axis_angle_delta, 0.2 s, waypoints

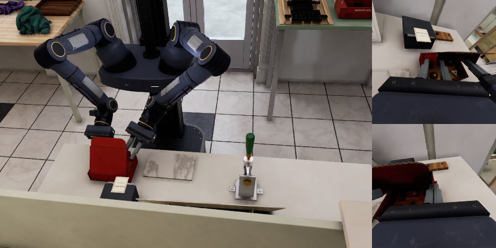R 570 -110 841, 94 -2 -33, -2 -100 -1, 1. L 564 37 852, 79 -40 -47, -30 -91 28, 25. Base. Camera 1373 471 1835, -70 -17 -69, -16 98 -7

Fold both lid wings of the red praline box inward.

right position: -0.4 0.2 -1.3; rotation: -0.03 -1.00 -0.05 9.5; gripper: 0.3
left position: -0.7 0.0 -1.3; rotation: -0.04 -1.00 -0.07 6.7; gripper: 2.5
base: 0.0 0.0 0.0
